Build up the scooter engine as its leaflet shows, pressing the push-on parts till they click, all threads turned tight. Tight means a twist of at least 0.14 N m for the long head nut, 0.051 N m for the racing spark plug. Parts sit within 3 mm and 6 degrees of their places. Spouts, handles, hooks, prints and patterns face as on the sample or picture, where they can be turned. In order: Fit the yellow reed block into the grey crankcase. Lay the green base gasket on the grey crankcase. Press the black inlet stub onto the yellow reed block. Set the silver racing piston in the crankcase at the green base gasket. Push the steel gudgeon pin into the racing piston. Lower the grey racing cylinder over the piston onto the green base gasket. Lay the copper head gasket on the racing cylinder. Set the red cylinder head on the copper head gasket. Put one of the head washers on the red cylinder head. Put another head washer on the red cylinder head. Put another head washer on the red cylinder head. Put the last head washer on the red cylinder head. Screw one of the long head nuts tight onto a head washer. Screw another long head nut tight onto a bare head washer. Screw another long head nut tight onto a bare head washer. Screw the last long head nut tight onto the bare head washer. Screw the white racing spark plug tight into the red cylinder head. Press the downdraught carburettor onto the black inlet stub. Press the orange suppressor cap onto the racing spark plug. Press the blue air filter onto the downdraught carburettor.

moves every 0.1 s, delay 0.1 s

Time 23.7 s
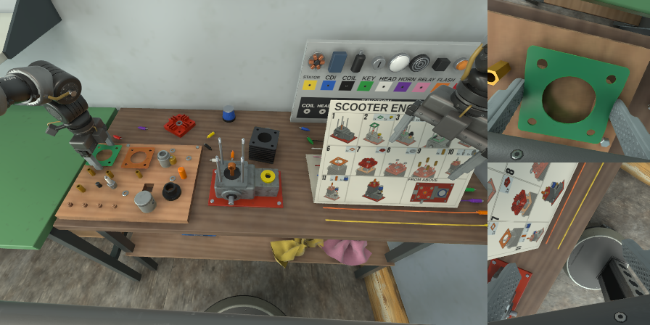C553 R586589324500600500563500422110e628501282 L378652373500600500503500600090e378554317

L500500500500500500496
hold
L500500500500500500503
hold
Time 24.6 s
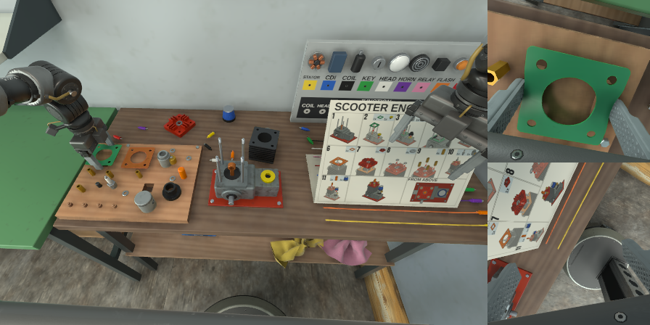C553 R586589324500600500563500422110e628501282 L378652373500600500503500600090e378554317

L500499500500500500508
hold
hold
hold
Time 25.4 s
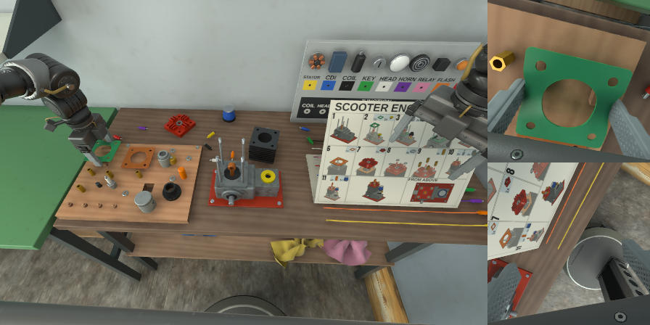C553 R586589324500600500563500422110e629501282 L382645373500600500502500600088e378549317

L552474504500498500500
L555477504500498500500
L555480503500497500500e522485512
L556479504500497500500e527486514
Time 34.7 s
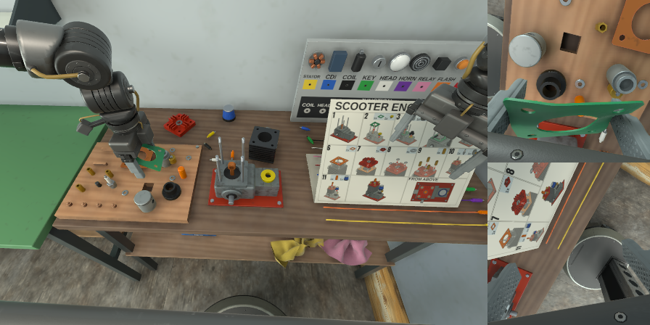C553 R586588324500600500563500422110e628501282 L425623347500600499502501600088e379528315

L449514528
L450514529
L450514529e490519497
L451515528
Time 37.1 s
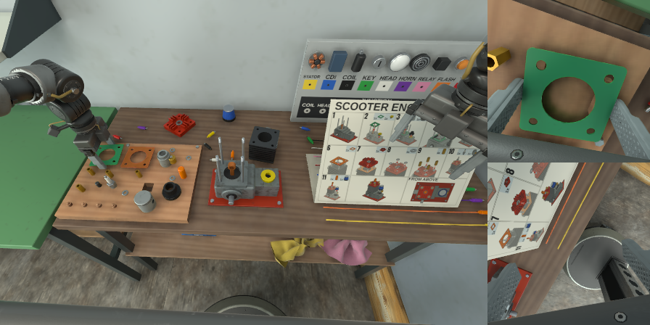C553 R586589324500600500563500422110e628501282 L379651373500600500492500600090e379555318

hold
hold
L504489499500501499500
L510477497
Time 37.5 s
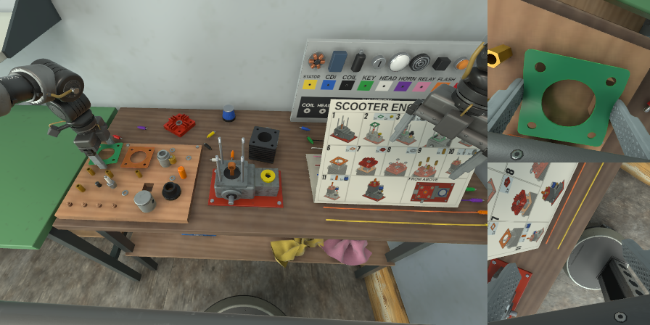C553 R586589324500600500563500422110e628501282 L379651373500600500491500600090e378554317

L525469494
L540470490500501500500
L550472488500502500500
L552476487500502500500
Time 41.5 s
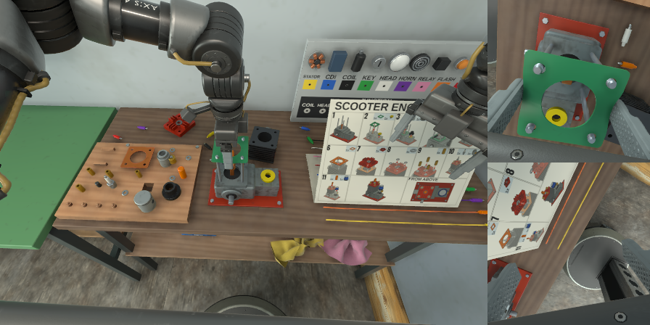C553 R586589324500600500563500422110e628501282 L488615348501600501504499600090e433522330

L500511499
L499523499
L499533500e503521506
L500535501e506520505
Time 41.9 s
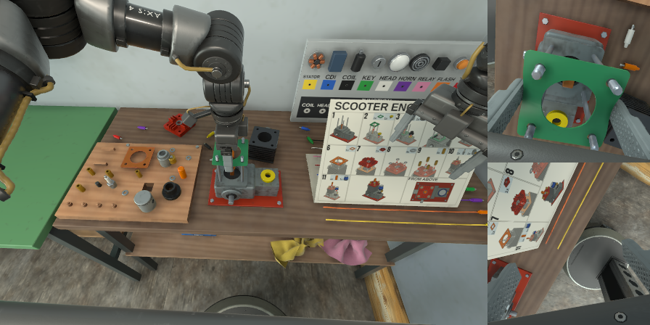C553 R586588324500600500563500422110e628501282 L488621348501600501504499600090e433527332

L500535500
L500532499
L500526499
L500519500
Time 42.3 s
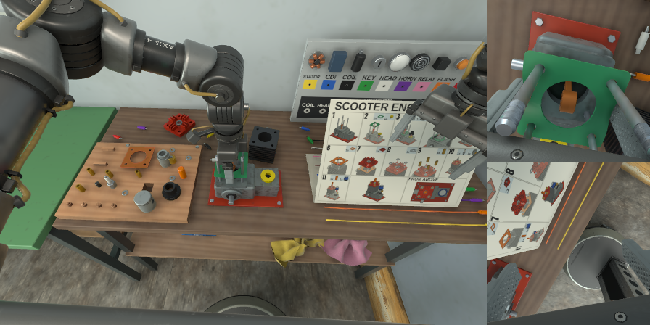C553 R586589324500600500563500422110e628501282 L488634348501600501504499600090e435536334

L500510500
hold
hold
hold
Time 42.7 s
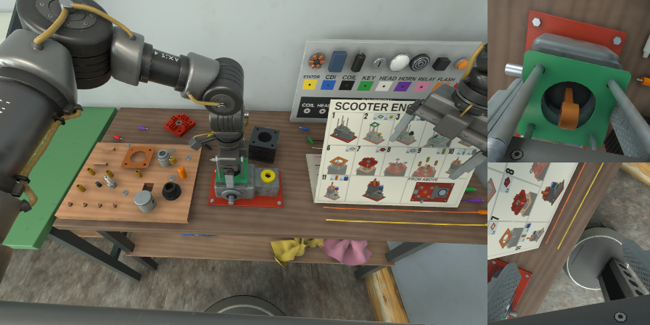C553 R586589324500600501563500422110e628501282 L488637348501600501504499600089e436538334

L500503500501500500509
hold
hold
hold
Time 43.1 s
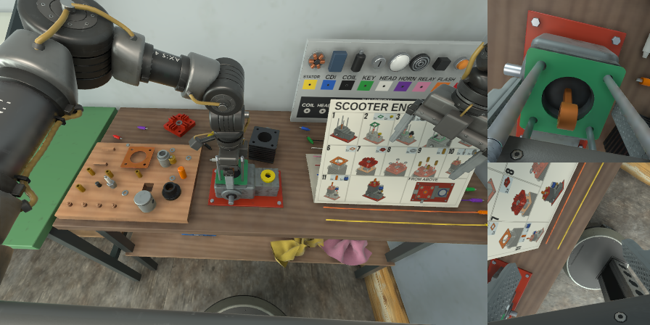C553 R586589324500600500563500422110e628501282 L488638348500600501504499600098e436538334

hold
hold
hold
L500488500499500500500
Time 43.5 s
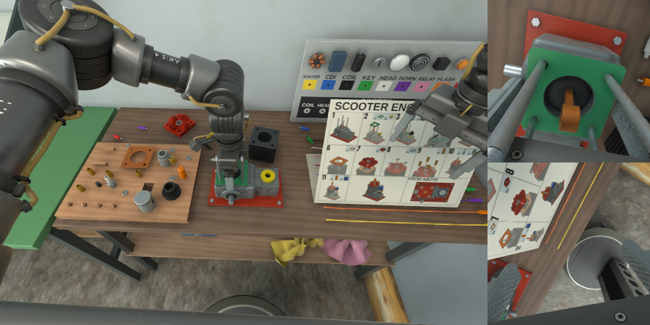C553 R586589324500600500563500422110e628501282 L488638348500600501504499600098e436538334

L499475500
L499464500
L500461499
L500459499
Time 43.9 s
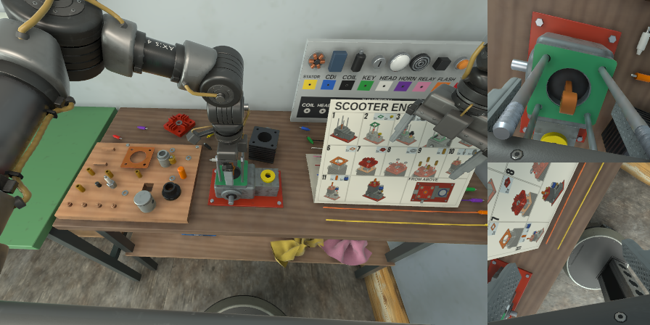C553 R586589324500600500563500422110e628501282 L488628348501600501504499600098e434530332

L500459500e499468491
L500459500499501501500e499468490
L499458500499504501460
L493462498500508500460
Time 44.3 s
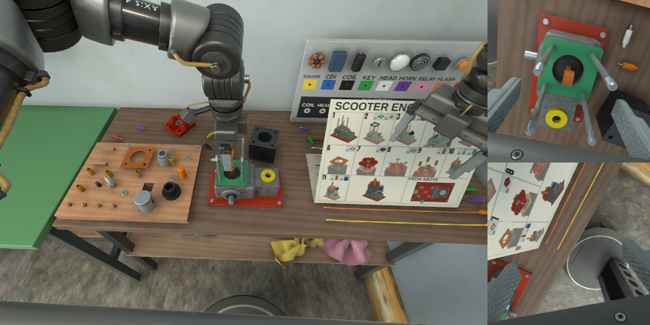C553 R586589324500600500563500422110e628501282 L488611348500600500505500600098e433517329

L485468497500512500460
L472486495500515500460
L462503493500516500468
L455521492500516500500
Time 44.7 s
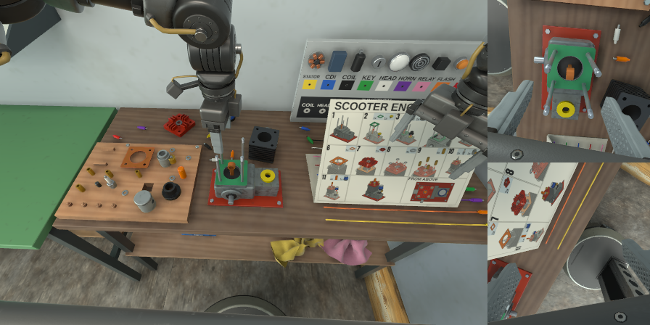C553 R586589324500600500563500422110e628501282 L480601346500600500522500597060e422512326

L454531492499515500500e460513499
L455536492499515500500
L457538491500515500500
L458539491500515500500
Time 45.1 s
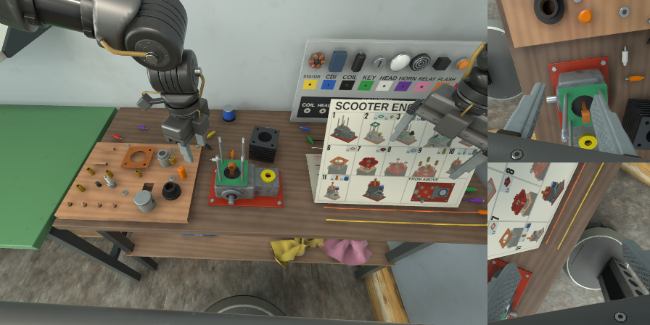C553 R586588324500600500563500422110e628501282 L462613343500600500543500590050e407519325

L459541492500515500500
L463542493500515500500
L470542495500515500500e480526499
L481535496500515501500e489522501
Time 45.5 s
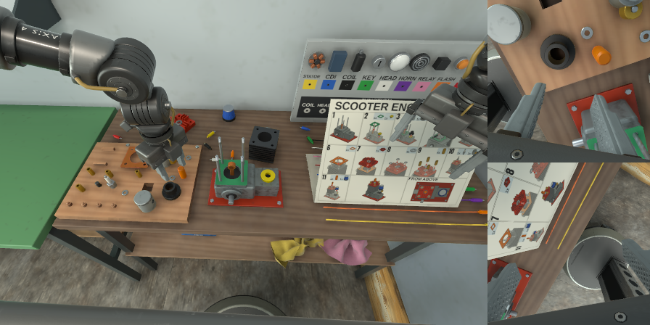C553 R586588324500600500563500422110e629501282 L446630339501600500561500579050e395530324

L491525498501515501500e494520502
L497513499501509500500
L499505500
L500500500500500500500
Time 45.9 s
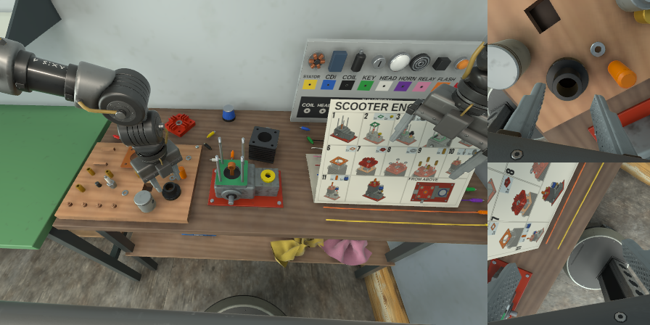C553 R586589324500600500563500422110e628501282 L442640338500600500573500568050e393536325

hold
hold
hold
L499511500
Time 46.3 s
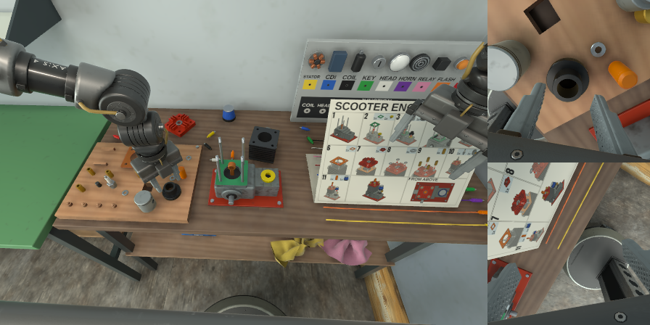C553 R586589324500600500563500422110e628501282 L442640339500600500573500568050e393536325

L498521500
L498525500
L499519500
L500511500e499512501
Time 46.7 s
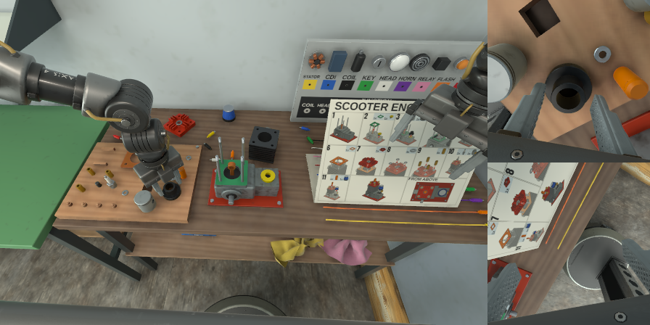C553 R586589324500600500563500422110e628501282 L442647339500600500573500568050e394542326

Le498507500
hold
L499500500500500500473
hold
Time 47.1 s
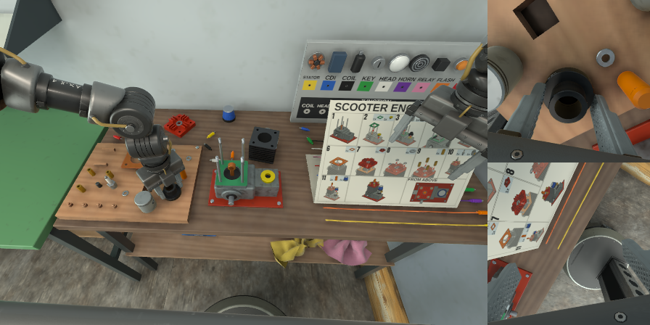C553 R586589324500600500563500422110e628501282 L442649339500600500573500568050e393545326

hold
hold
hold
hold
L501487500500504500500
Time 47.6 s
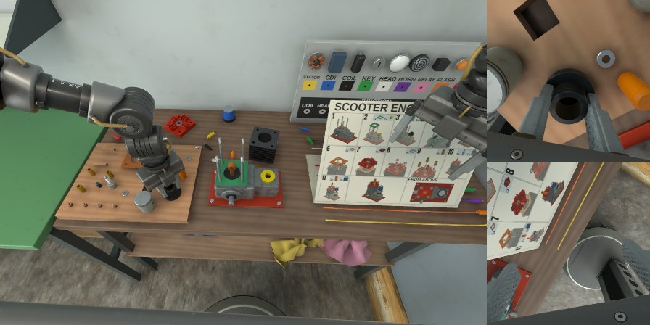C553 R586589324500600500563500422110e628501282 L441650339500600500573500568034e393545326

L501473500500508500500
L504458500500513500500
L507450500500516500500
L513445501500517500500
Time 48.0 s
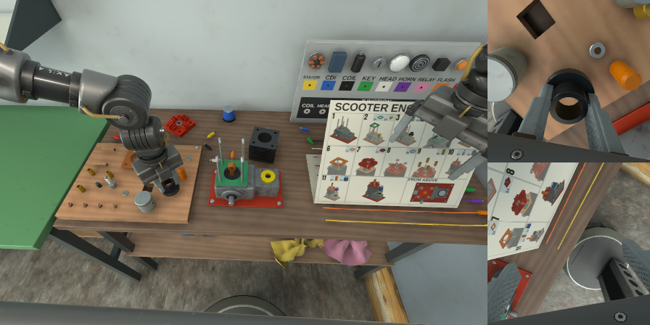C553 R586589324500600500563500422110e629501282 L443637339500600500582500558034e393534324

L517447502500517500500e513459494
L524451502499518501500
L530455503499518500500
L537460504500518500500
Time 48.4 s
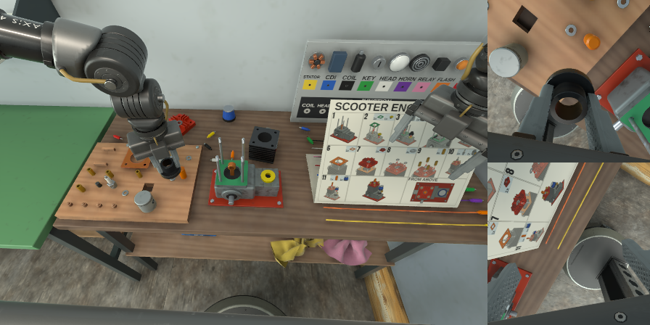C553 R586589324500600500563500422110e628501282 L451616340500600500593500535034e400518322

L541465505500517500500
L546471504500518500500
L550476505500518500500e546482502
L553482506500518500500e551485501
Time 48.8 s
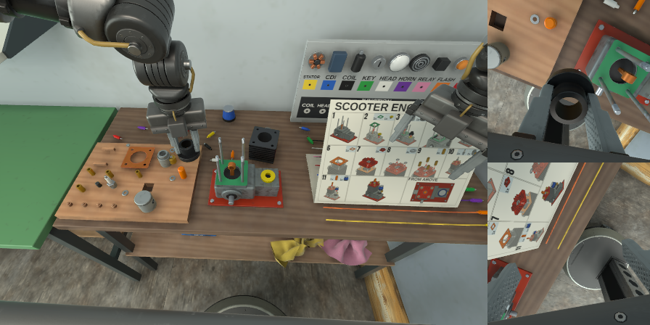C553 R586589324500600500563500422110e628501282 L468602342500600500599500511034e416510323

L555486506500517500500
L554492505500517499500
L552499505500517499500
L547507505500517499500
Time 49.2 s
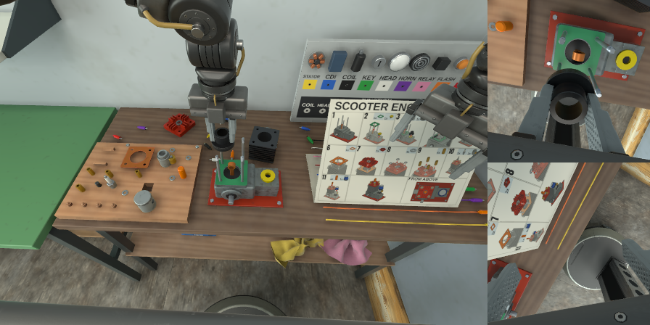C553 R586588324500600500563500422110e628501282 L489597344500600500599500486034e437507324

L542514505500518500500
L536523504501518500500
L531530504501517500500
L526539503500517499500
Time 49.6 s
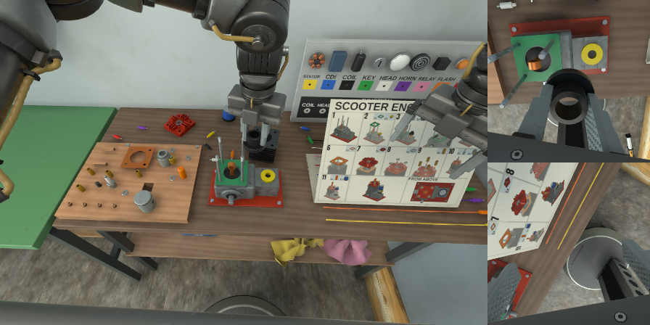C553 R586589324500600500563500422110e628501282 L506604346499600500593501462034e454513324

L521546503500518499500
L514551501501518499500e521529504
L508550501501517500500e517530504
L503540500500517500500e509528505
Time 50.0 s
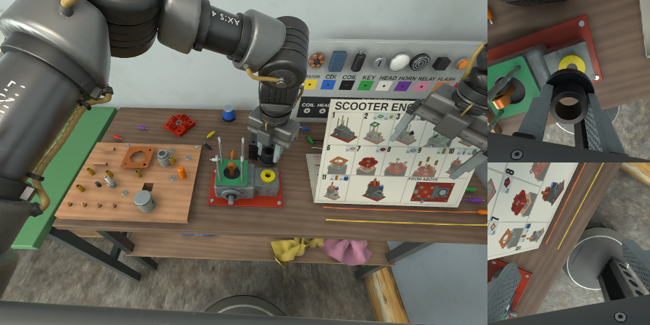C553 R586589324500600500563500422110e628501282 L514623347500600500580500440034e463526326

L501528500500517500500e503524505
L500514500501511499500
hold
L499500500500500500500
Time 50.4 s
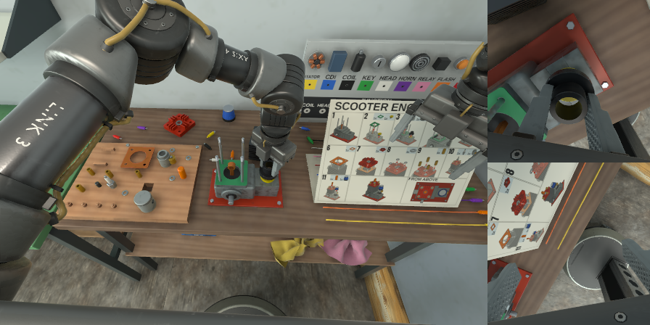C553 R586589324500600500563500422110e628501282 L515633347500600500568500426034e464532327

hold
hold
L500501499
L499503499
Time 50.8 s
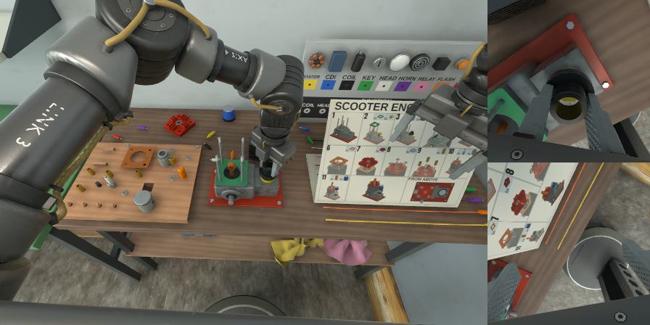C553 R586589324500600500563500422110e628501282 L515633347500600500568500426034e464532328

L499505499
L499507500e497510503
L500507500e498512503
L500508500e498513503
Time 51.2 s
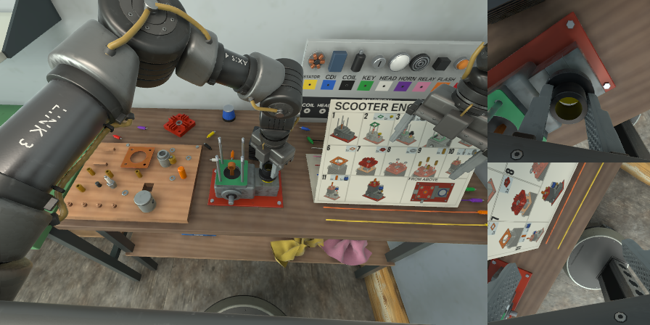C553 R586589324500600500563500422110e628501282 L514636347500600500568500426034e464536328

L500507500e501508501
L500506500
hold
hold
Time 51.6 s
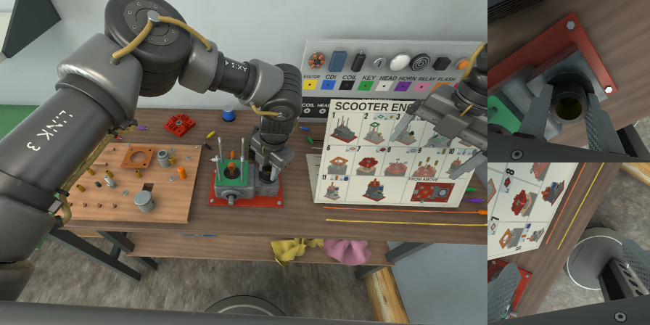C553 R586589324500600500563500422110e628501282 L515638347500600500568500427034e464538329

hold
hold
L500506500
L500511500
L500516500
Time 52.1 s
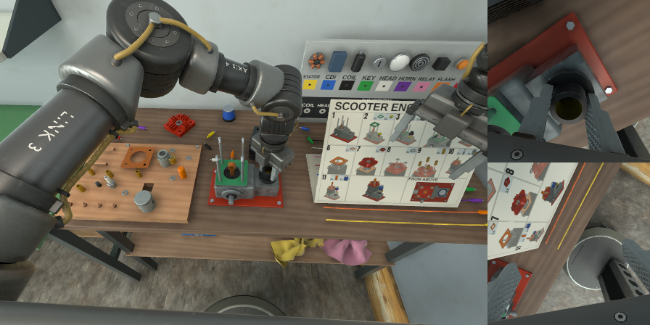C553 R586588324500600501563500422110e628501283 L515638348500600500568501427034e464538329

L500520500
L499521500
hold
hold
L500514500
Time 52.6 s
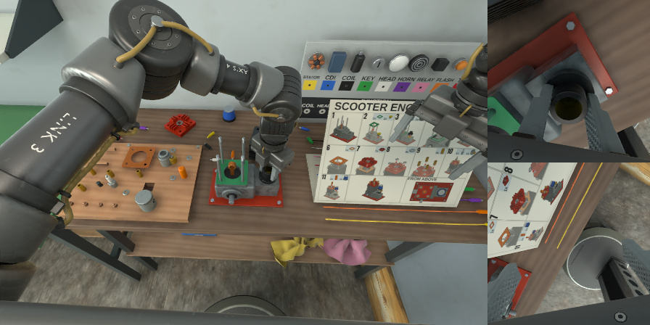C553 R586589325500600501563500422110e629501284 L515639348500600501568501427034e464539330

L500509500
L500505500
L500502500499500500511
L500501500
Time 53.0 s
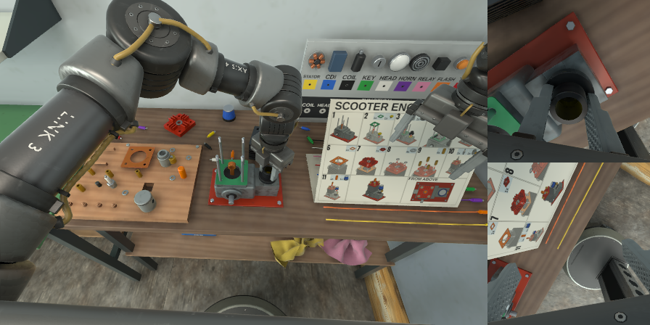C553 R586588324500600500563500422110e628501282 L515638347500600500568500427034e464538329

hold
hold
L500500500500500500500
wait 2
L500489500
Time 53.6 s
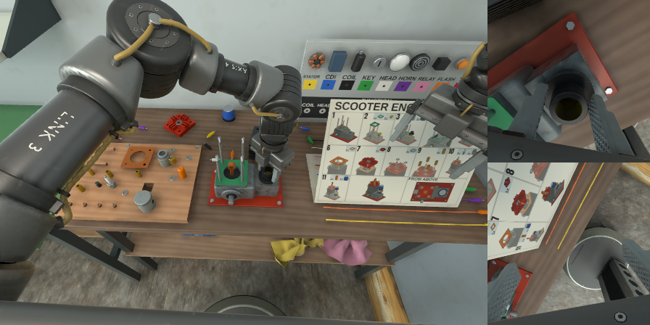C553 R586588324500600500563500422110e628501282 L515639347500600500568500427045e464538329

L500477500500501500500
L499464500500503500500
L496457498500506500500
L492453498500508500500
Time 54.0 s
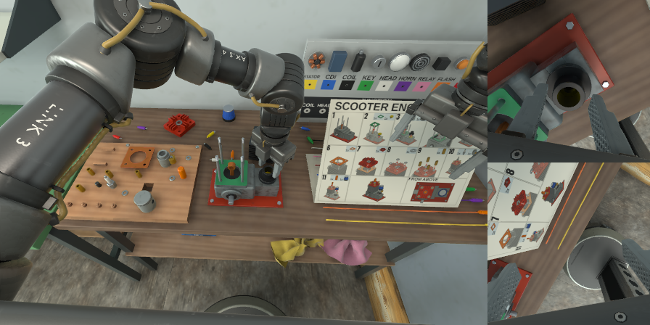C553 R586589324500600500563500422110e628501282 L515628347500600500566500425045e461529328

L487455497500509500500
L480461496499509500500
L474467495499509500500
L467476493500510500500
